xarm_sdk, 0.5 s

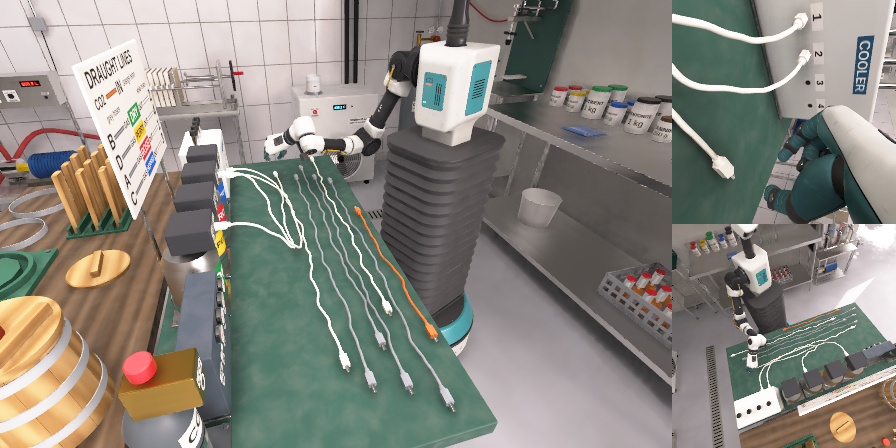R 428 -488 890, -20 -65 -73, 95 -31 2, 15, tips 15 26 124, 16 68 125, 6 44 74, -10 41 66, -21 40 59. Base. Camera 1011 718 1444, -50 -67 -56, -80 60 -1
arm.set_servo_cartesian([428.2, -488.4, 890.1, 178.8, 43.1, 70.9])
arm.set_gripper_position(134)
arm.move_thumb(14.7, 25.8, 124.2)
arm.move_index(15.5, 68.2, 125.2)
arm.move_middle(6.3, 43.6, 74.0)
arm.move_ring(-9.6, 40.5, 65.5)
arm.move_little(-21.5, 39.6, 59.1)
base.move(0.0, 0.0, 0.0)

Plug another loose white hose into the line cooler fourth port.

arm.set_servo_cartesian([426.3, -493.2, 879.1, 179.8, 44.0, 73.2])
arm.set_gripper_position(129)
arm.move_thumb(14.0, 26.1, 123.9)
arm.move_index(15.4, 67.9, 125.1)
arm.move_middle(6.2, 43.3, 73.8)
arm.move_ring(-9.6, 40.4, 64.8)
arm.move_little(-21.7, 39.7, 58.7)
base.move(-0.1, -0.1, 0.0)
